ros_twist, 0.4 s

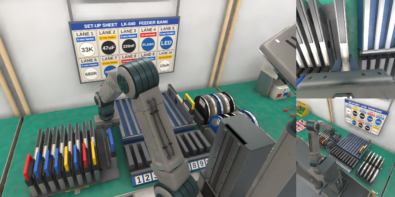R 201 -425 97, 0 0 -100, -100 6 0, 22. Base. Camera 283 298 827, -30 -76 -58, -94 35 3

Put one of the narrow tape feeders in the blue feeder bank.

twist: {linear: {x: -0.174, y: -0.059, z: 0.126}, angular: {x: 0.00, y: 0.00, z: 0.00}}
gripper: {position: 0.000}
cmd_vel: {linear: {x: 0.000, y: 0.000}, angular: {z: 0.000}}
